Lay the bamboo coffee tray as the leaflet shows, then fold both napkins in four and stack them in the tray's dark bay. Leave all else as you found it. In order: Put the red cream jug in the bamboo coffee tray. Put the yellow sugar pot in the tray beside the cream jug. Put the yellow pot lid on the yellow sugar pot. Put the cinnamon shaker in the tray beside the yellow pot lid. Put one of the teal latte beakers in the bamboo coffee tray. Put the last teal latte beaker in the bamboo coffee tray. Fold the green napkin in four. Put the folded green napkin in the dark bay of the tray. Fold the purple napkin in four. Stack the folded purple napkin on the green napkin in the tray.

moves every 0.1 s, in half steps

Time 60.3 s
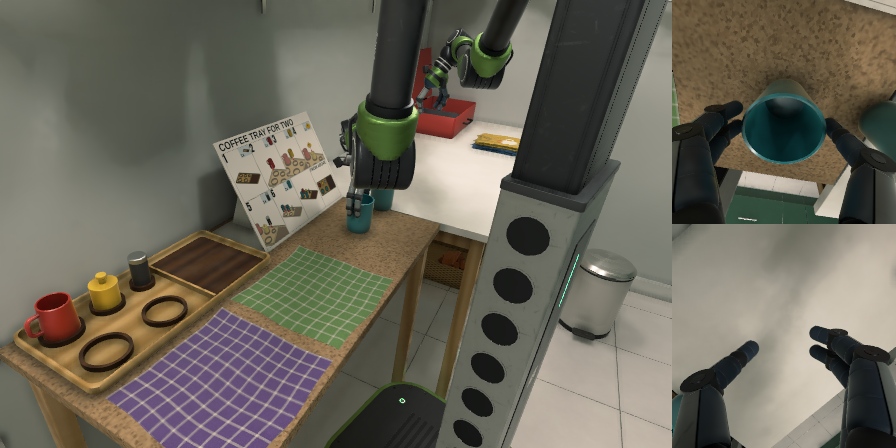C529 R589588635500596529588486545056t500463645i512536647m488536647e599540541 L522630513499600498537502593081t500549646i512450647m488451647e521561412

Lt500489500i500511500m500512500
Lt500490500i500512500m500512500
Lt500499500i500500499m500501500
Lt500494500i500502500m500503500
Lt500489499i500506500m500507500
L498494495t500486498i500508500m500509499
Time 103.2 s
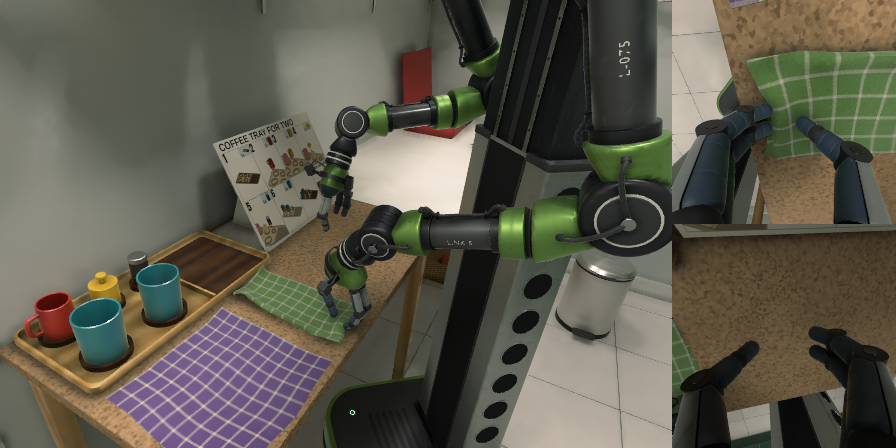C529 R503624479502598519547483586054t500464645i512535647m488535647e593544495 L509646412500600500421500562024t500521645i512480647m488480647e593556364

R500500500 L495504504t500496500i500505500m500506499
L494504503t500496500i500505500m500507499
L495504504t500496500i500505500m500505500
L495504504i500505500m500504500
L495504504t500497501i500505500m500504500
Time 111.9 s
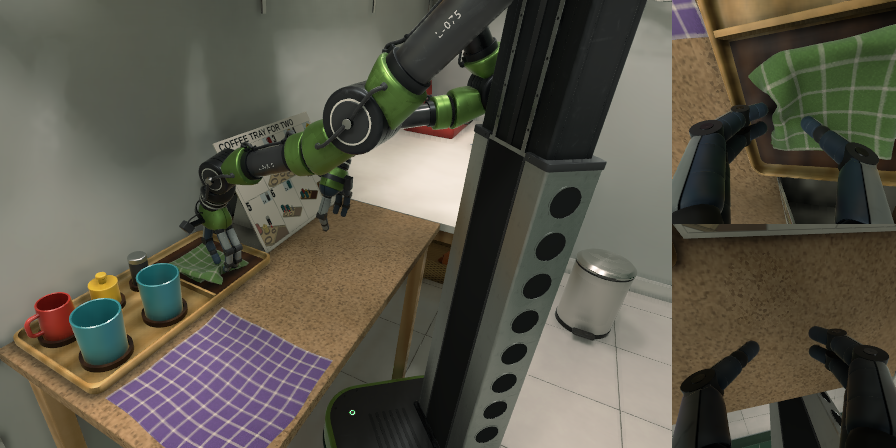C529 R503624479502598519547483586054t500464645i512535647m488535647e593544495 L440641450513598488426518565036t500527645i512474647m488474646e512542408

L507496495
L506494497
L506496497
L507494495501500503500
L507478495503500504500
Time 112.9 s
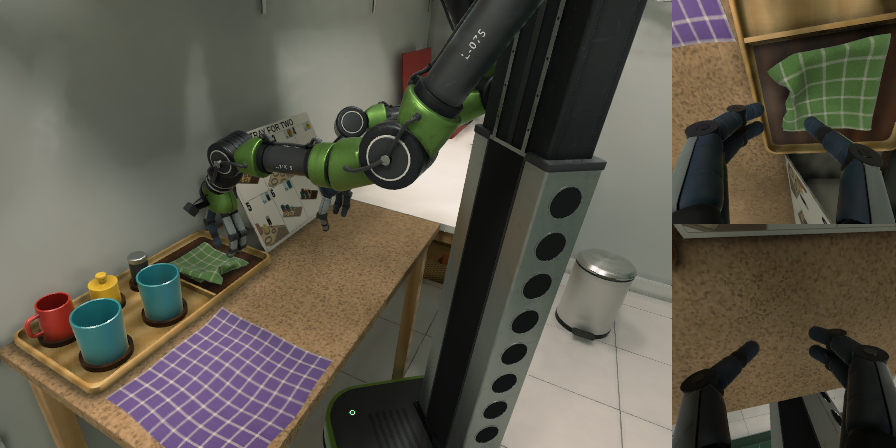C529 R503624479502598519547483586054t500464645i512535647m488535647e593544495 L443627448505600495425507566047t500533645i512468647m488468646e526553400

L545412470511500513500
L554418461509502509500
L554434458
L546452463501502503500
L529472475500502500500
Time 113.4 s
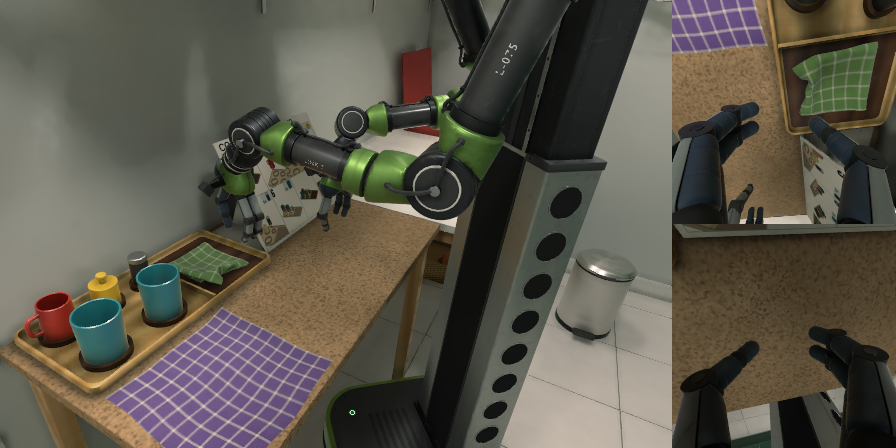C529 R503624479502598519547483586054t500464645i512535647m488535647e593544495 L453613441499600500425499567054t500536645i512465647m488465646e542560390

hold
hold
hold
hold
hold
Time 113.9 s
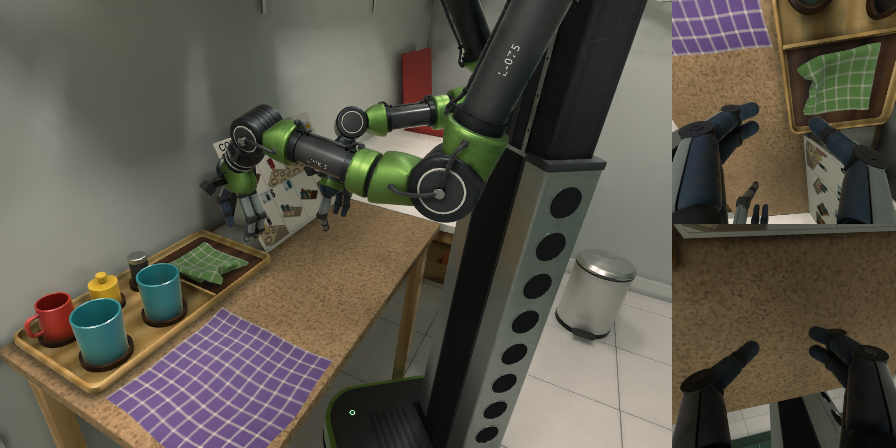C529 R503624479502598519547483586054t500464645i512535647m488535647e593544495 L454612440500600500426500567054t500536645i512465647m488465646e544560389

R484500474497500501500 L512504473498512499500
R464502447 L522510446496524498500
R445502419496500500500 L530518416494536499500
R434502402495500502500 L536520401494542499500
R430502393493500501500 L539522392494546499500
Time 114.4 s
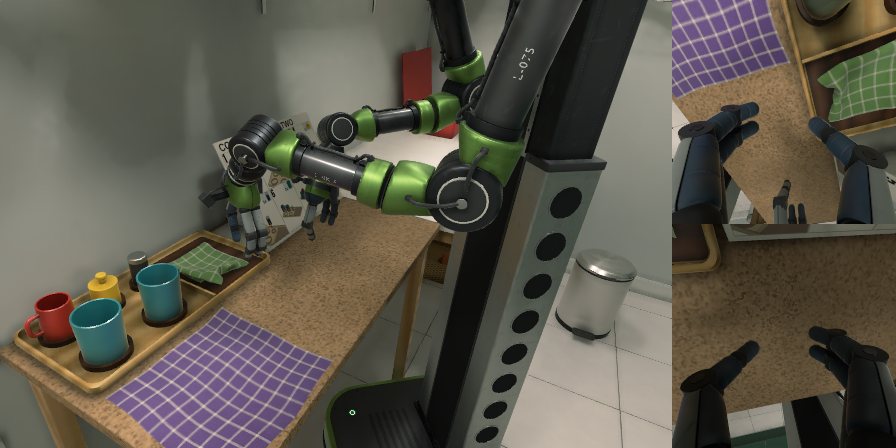C529 R495625468502599517547484587054t500464645i512535647m488535647e581550504 L458614428500600497439503579054t500536645i512465647m488465646e549561385

R427502389493500501500 L541522388492548498500
R427502389493500501500 L541522388492548498500
R427502389493500501500 L542522389492548498500
R428502392493500501500 L541522391491548500500
R428502392493500501500 L541522391491548500500
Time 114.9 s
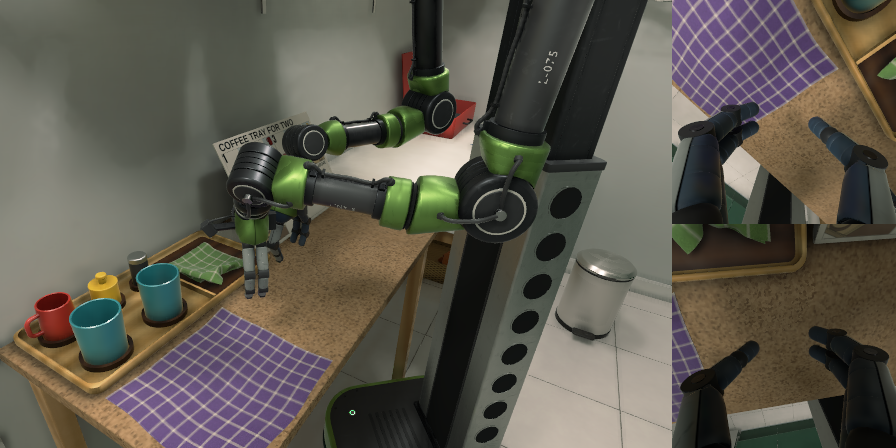C529 R477626443502599512548489587054t500464645i512535647m488535647e558559501 L467620401498600491474508596054t500536645i512465647m488465646e558562381

R428502392493500501500 L541522391491548500500
R428502392493500501500 L542522389491548500500
R428502392493500501500 L542522389490548502500
R427502394493500501500 L542522389492548503500
R427502394493500501500 L542522389492548503500
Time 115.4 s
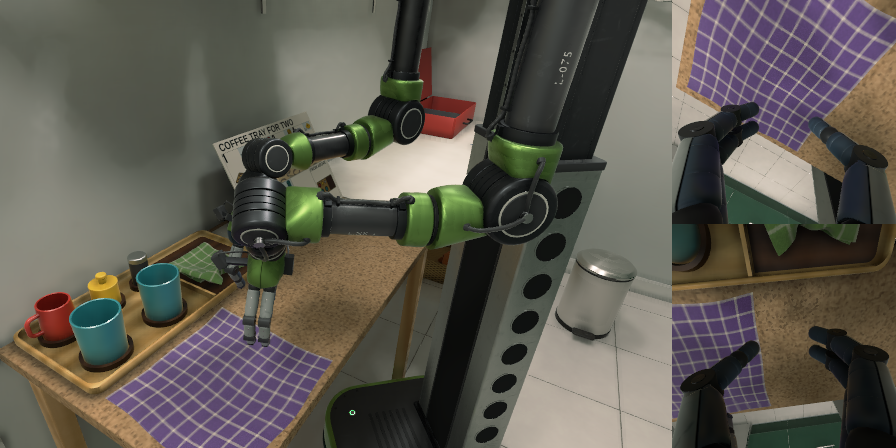C529 R461627419502600508548493588054t500464645i512535647m488535647e537562487 L475625377493599487509513599054t500536645i512465647m488465646e563562380

R427502394492500503500 L541522393492546503500
R427500394 L536518406492540503500
R427500394492500503500 L530516425494532503500
R427500394 L520510454495520502500
R430502398493500501500 L512504477
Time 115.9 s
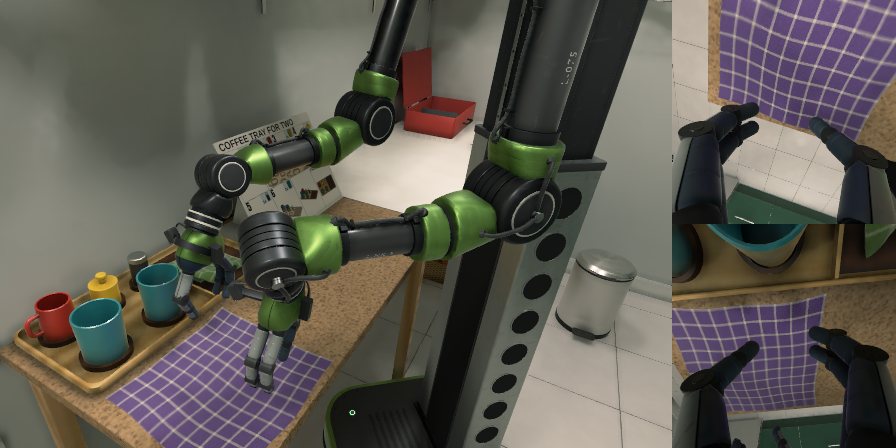C529 R444628396501600503548497588055t500464645i512535647m488535647e518558469 L481628360487598487533517593054t500536645i512465647m488465646e564562380

R439500409493500501500
R451500429
R472498458
L501498503
R499498497
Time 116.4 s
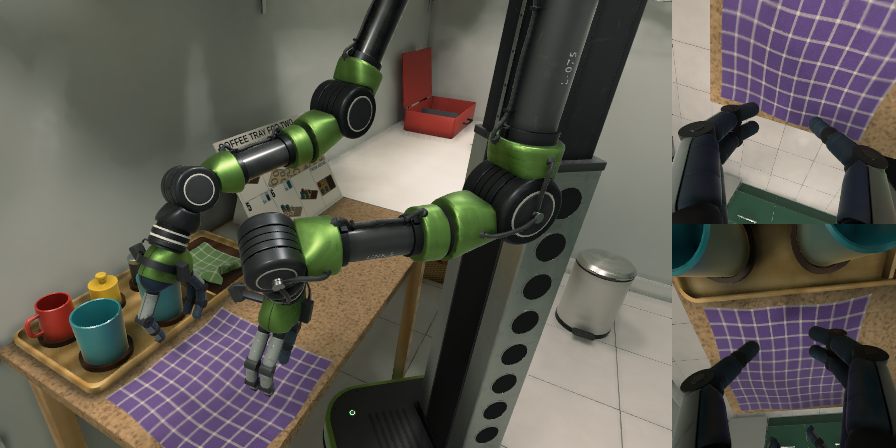C529 R436628384501600501548499588055t500464645i512535647m488535647e506551457 L481628360487598486533518593054t500536645i512465647m488465646e564562380

hold
hold
hold
hold
hold
L501498503
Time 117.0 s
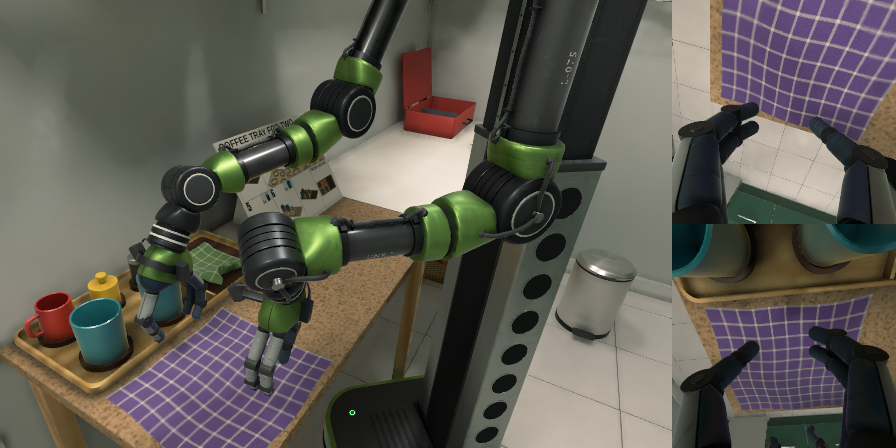C529 R436628384501600501548499588055t500464645i512535647m488535647e505551457 L481628360487598486533518593054t500536645i512465647m488465646e564562380

R504498502
hold
hold
R502498501
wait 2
R504524505499504502500 L505524496508500493500
R506550505499508502500 L507552490516500486500
R508570506499508502500 L507570488521500482500
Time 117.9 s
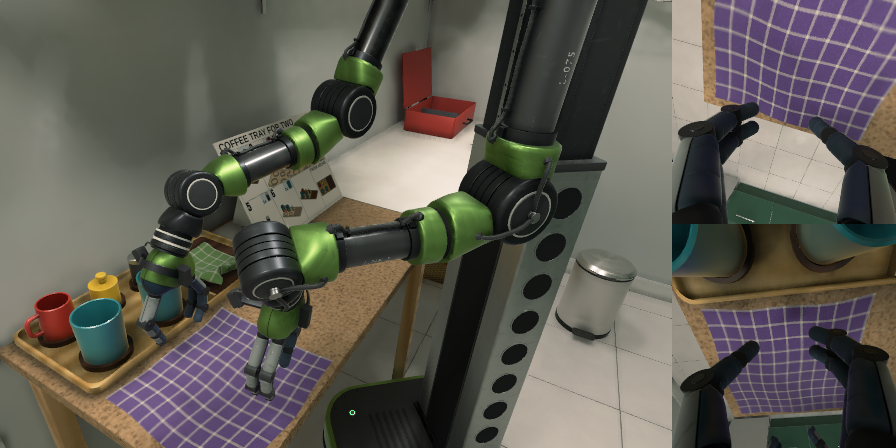C529 R437632385500600500549500587055t500464645i512535647m488535647e505551457 L482632359491599490534513593054t500536645i512465647m488465646e561562379

R506574505500508500500 L507574488521500482500
R506568505 L506566492514500487500
R504556505 L506556497
R503534504 L504534502
L503516504500500500500
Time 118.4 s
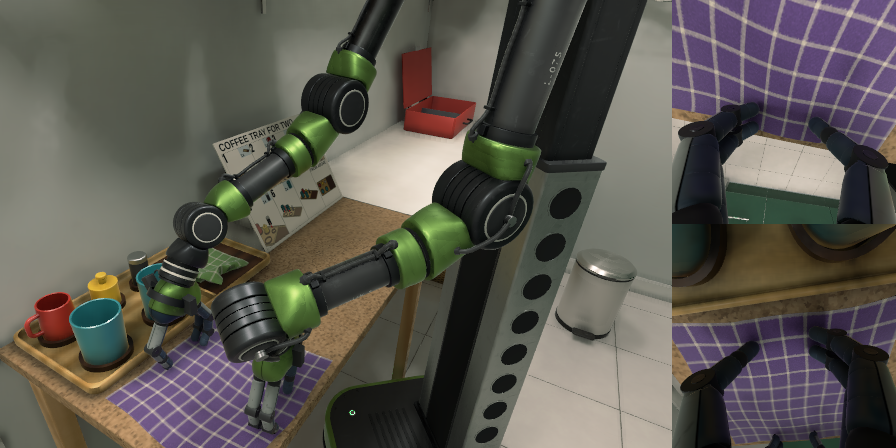C529 R437646385500600501552499585055t500464645i512535647m488535647e501547452 L483646358500600499534501594054t500536645i512465647m488465646e552562375

hold
hold
Ri500501500 Lt500501501
hold
Rt500505500i500495500m500495500 L502502501t500496500i500505500m500505500
Lt500495500
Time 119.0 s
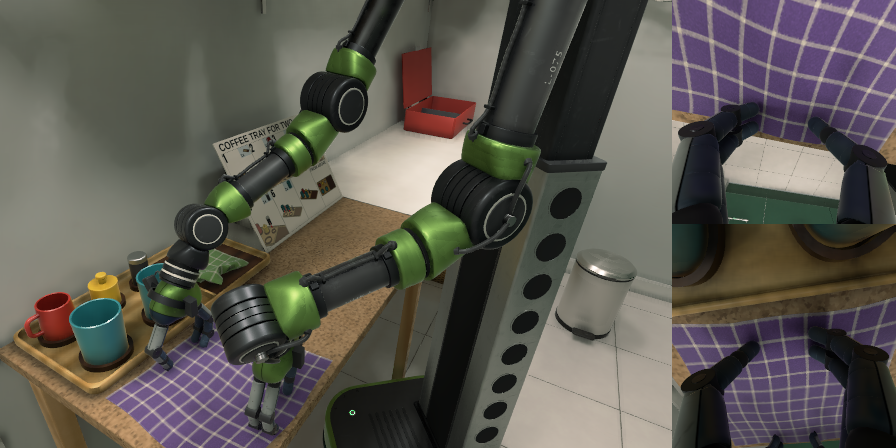C529 R437646385500600500552500585052t500465645i512534647m488534647e501547452 L483646358500600500534501594053t500536645i512466647m488465646e552561375

Li500505500
Rt500505500i500495500m500495500 Lt500495500i500505500m500505500
Rt500505500i500495500m500495500 Lt500495500i500505500m500505500
Rt500505500i500495500m500495500 L502502501t500500501i500505500m500505500
Rt500505500i500495500m500495500 Lt500501500i500505500m500505500
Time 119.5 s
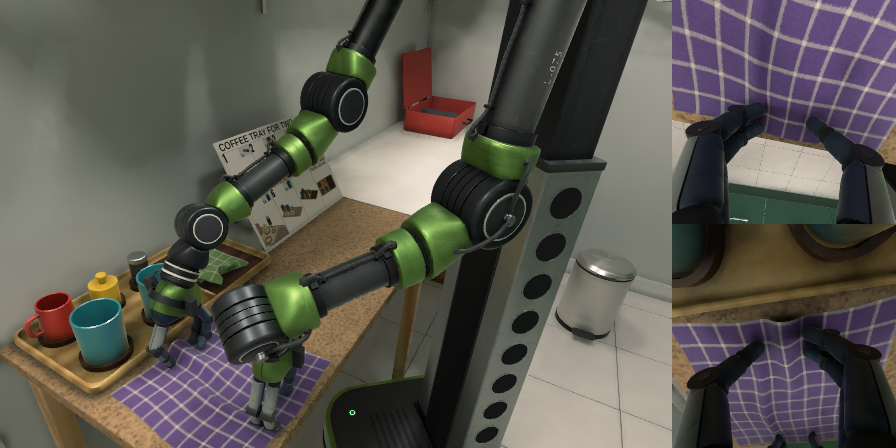C529 R437646385500600500552500585040t500470646i512528647m488528647e501547452 L483646358500600500534500594045t500534646i512472647m488471646e551562375

Rt500505500i500495500m500495500 Li500505500m500505500
Rt500505500i500495500m500495500 Li500505500m500505500
R503500504t500505500i500495500m500495500 Li500505500m500505500
Rt500505500i500495500m500495500 Li500505500m500505500
Rt500505500i500495500m500495500 Li500505500m500505500
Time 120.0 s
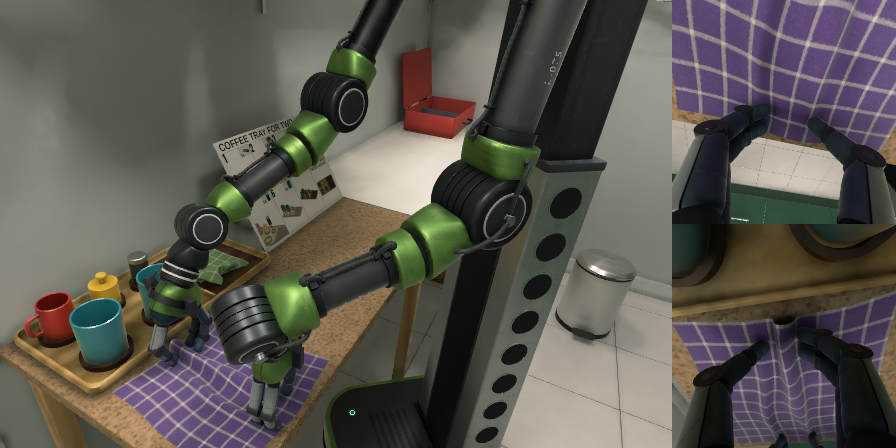C529 R437646385500600500552500585029t500476646i512521647m488522647e501547452 L483646357500600499534501594041t500535645i512478647m488475647e551562375

Rt500506500i500495500m500495500 Li500505500m500505500
Rt500506500i500495500m500495500 Li500505500m500505500
Rt500506500i500495500m500494500 Li500505500m500506500
R503500504500500500500t500506500i500495500m500494500 Li500505500m500501500
Rt500506500i500495500m500494500 Li500505500
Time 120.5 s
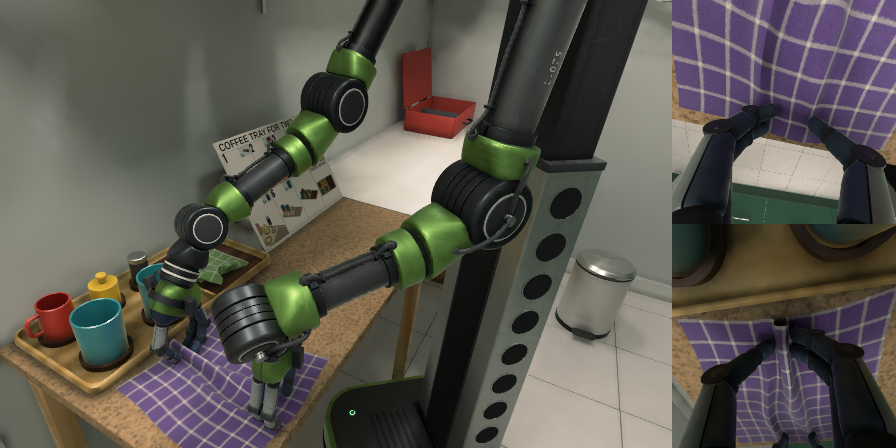C529 R437646385500600500552500585015t500482646i512514647m488514647e501547452 L483646357499600499534501594037t500535645i512485647m488476647e552562375

Rt500507500i500495500m500494500 Li500505500
Rt500507500i500495500m500494500 Li500505500
Rt500507499i500495500m500494500 Li500506500
Rt500507499i500494500m500494500 Li500506500
Rt500507499i500494499m500494499 Li500506499
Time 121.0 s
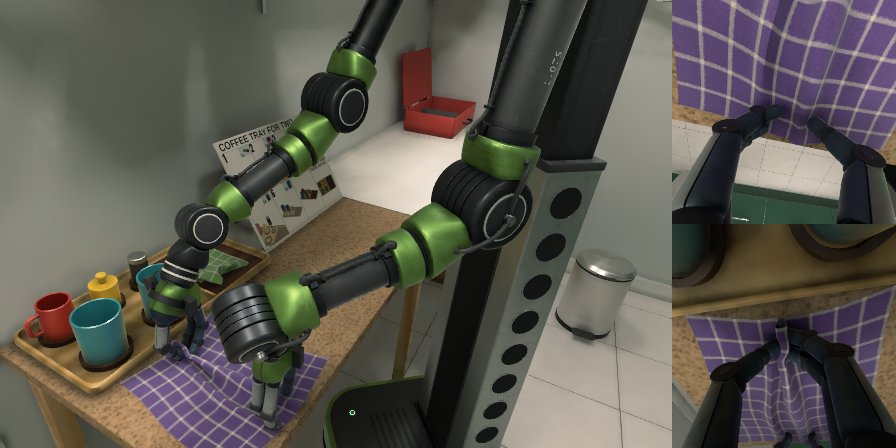C529 R437646385500600500552500585000t500491646i512507647m488507647e501547452 L483646357499600499534501594034t500535645i512491647m488476647e552562375

Ri500494500m500494500 Li500504499
Rt500501499i500494499m500493499 Lt500492499i500506497m500507498
Rt500503499i500498499m500497499 Lt500483496i500510495m500514496
Rt500512495i500492496m500491496 Lt500477493i500514492m500519494
Rt500520490i500487493m500486492 Lt500481494i500513494m500515495
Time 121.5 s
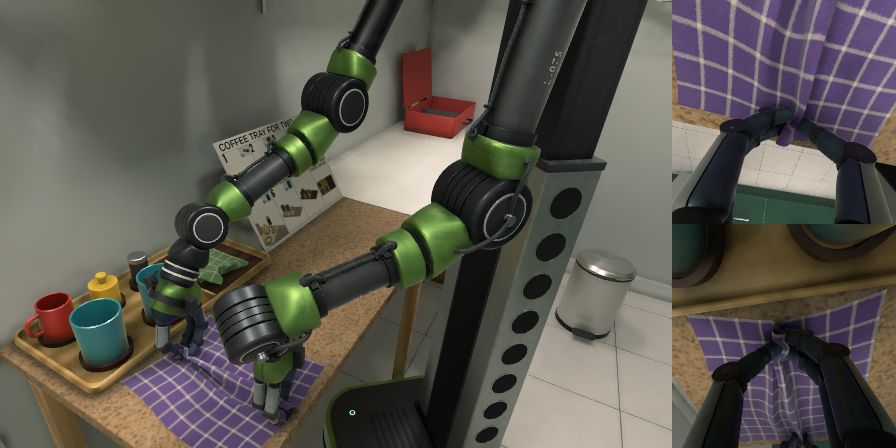C529 R437646385500600500552500585000t500491646i512505647m488505648e501547452 L483646358500600499534501594003t500517641i512504641m488490643e552562375

Rt500524487i500483491m500481490 Lt500487496i500511496m500511497
Li500510498m500507499
Lt500490498i500511497
Ri500483491 Lt500489497m500504500
Lt500488496i500511494m500504499
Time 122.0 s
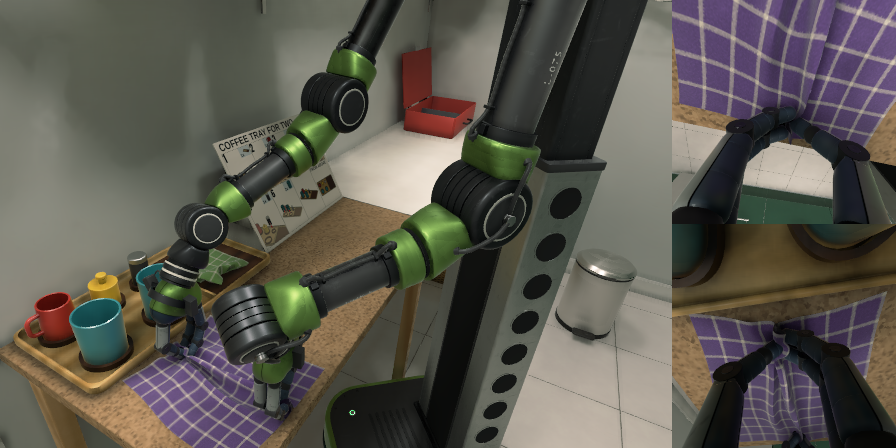C529 R437646385500600500552500585000t500492646i512505647m488505647e501547452 L483646358500600499534501594000t500515642i512504644m488498641e552562375

Lt500488495m500504499
Lt500488495m500504499
hold
hold
Lt500487495
hold
hold
Lm500503499
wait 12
R502492501 L502490501
R502474501 L502472501
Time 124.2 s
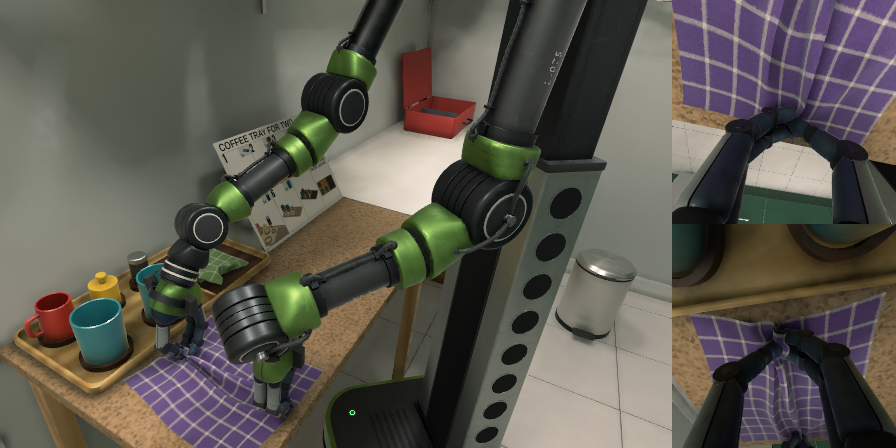C529 R437646385500600500552500585000t500492646i512505647m488505647e501547452 L483646358500600499534501594000t500514642i512503645m488501642e552562375

R502460501 L502460501
R503454504 L501456503
R503464504 L503464504
R501478503 L501478503
hold
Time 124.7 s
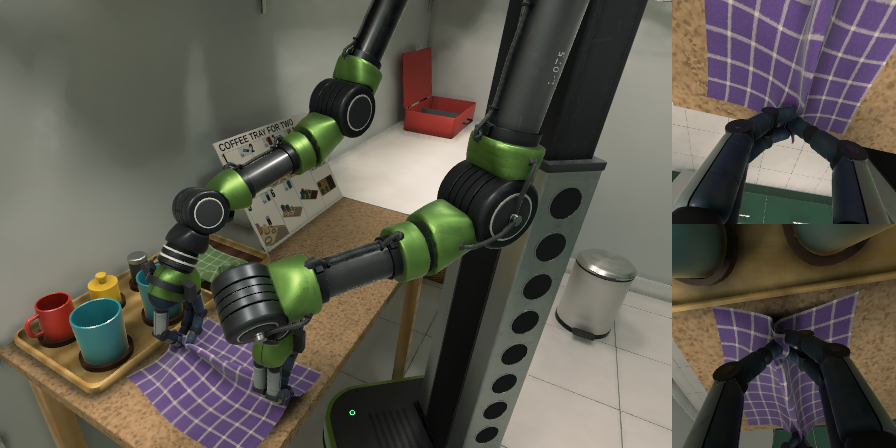C529 R437638385500600500552500585000t500492646i512505647m488505647e505550456 L483638358500600499534501594000t500514642i512503645m488501642e554562376

hold
hold
hold
hold
hold
R503498504 L504498502
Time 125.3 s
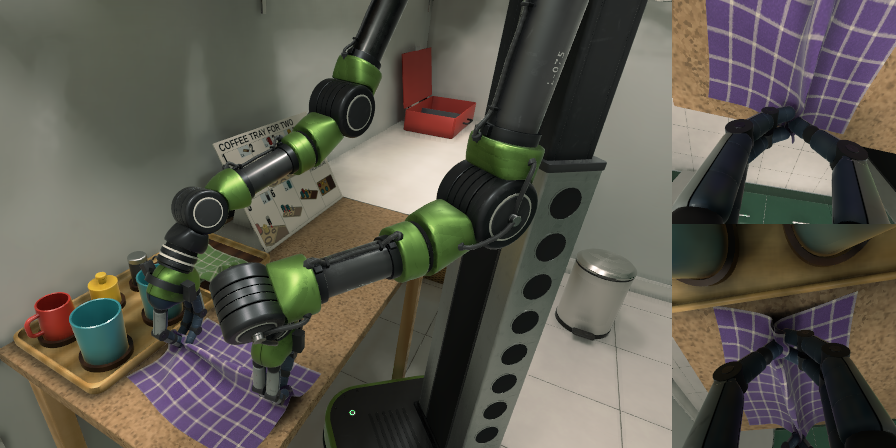C529 R437638385500600500552500585000t500492646i512505647m488505647e505550456 L483638358500600499534501594000t500514642i512503645m488501642e554562376

R503498504 L504498505
hold
hold
hold
hold
R503478508500494500500 L504478505498490504500
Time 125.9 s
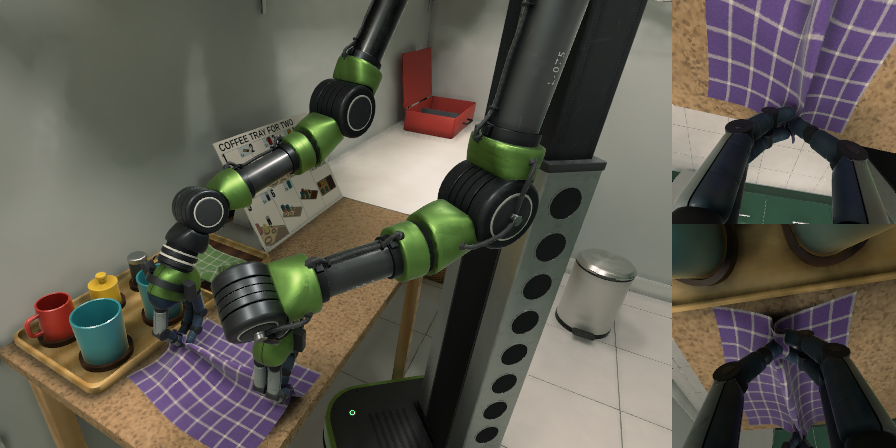C529 R437638385500600500552500585000t500492646i512505647m488505647e505551456 L483638358500600499534501594000t500514642i512503645m488501642e554562376

R503454515500488500500 L509454509495480509500
R507430526500480500500 L517426520492470511500
R510416537500474500500 L523412534492466511500
R515414553500470500500 L528408553498468508500
R519420567500470500500 L534416568503472506500
